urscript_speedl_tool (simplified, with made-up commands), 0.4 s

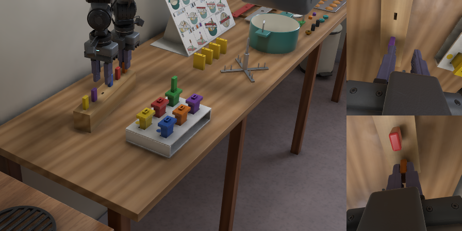R -137 869 1714, 0 100 0, -92 0 38, 11. L -191 818 1510, 1 100 0, 92 -1 -39, 30. Base. Camera 969, 2 53 85, 100 -4 0

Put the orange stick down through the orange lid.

right: speedl(in_tool([0.000, 0.000, 0.000, 0.00, 0.00, 0.00]), a=5)
right: rq_move(255)
left: speedl(in_tool([-0.030, -0.054, 0.013, 0.02, 0.01, -0.05]), a=5)
left: rq_move(174)
set_base([0.000, 0.000, 0.000])
